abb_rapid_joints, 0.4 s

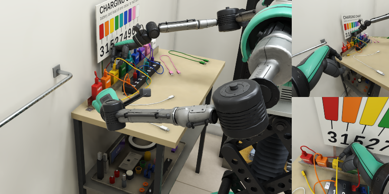R joints 63 32 -69 69 55 -34 57, 670 -86 111, 11 53 -84, 99 -12 6, 0, tips 12 35 125, 16 56 126, 7 45 63, -10 43 56, -22 41 50. L joints 26 84 -45 97 163 -41 -69, 454 297 163, 6 -62 -78, -78 45 -42, 15, tips 15 -26 124, 15 -68 125, 6 -43 74, -10 -40 66, -21 -39 59. Torso joints 308. Base. Camera 15 1126 744, 33 -80 -50, -91 -40 4
T_ROB_R: MoveAbsJ [63.0,31.7,-69.0,69.4,55.0,-34.5,56.7], vmax, fine, tool0;
T_ROB_R: g_MoveTo 0.4;
T_ROB_R: Set_thumb [12.2,35.0,124.6];
T_ROB_R: Set_index [16.2,56.0,126.1];
T_ROB_R: Set_middle [6.8,44.9,63.0];
T_ROB_R: Set_ring [-9.8,43.2,55.6];
T_ROB_R: Set_little [-22.2,41.4,50.4];
T_ROB_L: MoveAbsJ [26.1,83.8,-45.3,96.7,162.8,-40.8,-68.8], vmax, fine, tool0;
T_ROB_L: g_MoveTo 14.8;
T_ROB_L: Set_thumb [15.2,-25.9,123.9];
T_ROB_L: Set_index [15.3,-68.0,125.3];
T_ROB_L: Set_middle [6.4,-43.4,74.4];
T_ROB_L: Set_ring [-9.7,-40.3,66.0];
T_ROB_L: Set_little [-21.3,-39.0,59.3];
Set_torso [308.2];
Set_base [0.0,0.0,0.0];

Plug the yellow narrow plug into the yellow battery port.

T_ROB_R: MoveAbsJ [62.8,31.4,-69.1,69.8,52.8,-35.3,58.9], vmax, fine, tool0;
T_ROB_R: g_MoveTo 0.0;
T_ROB_R: Set_thumb [18.3,63.5,113.1];
T_ROB_R: Set_index [21.7,27.7,112.6];
T_ROB_R: Set_middle [6.8,44.8,63.1];
T_ROB_R: Set_ring [-9.9,43.3,55.3];
T_ROB_R: Set_little [-21.3,41.2,51.0];
T_ROB_L: MoveAbsJ [26.3,83.7,-45.3,96.6,162.6,-40.9,-68.6], vmax, fine, tool0;
T_ROB_L: g_MoveTo 14.9;
T_ROB_L: Set_thumb [15.3,-25.7,124.0];
T_ROB_L: Set_index [14.6,-68.1,125.6];
T_ROB_L: Set_middle [6.3,-43.3,73.8];
T_ROB_L: Set_ring [-9.7,-40.3,65.8];
T_ROB_L: Set_little [-20.6,-38.9,58.6];
Set_base [0.0,0.2,0.0];
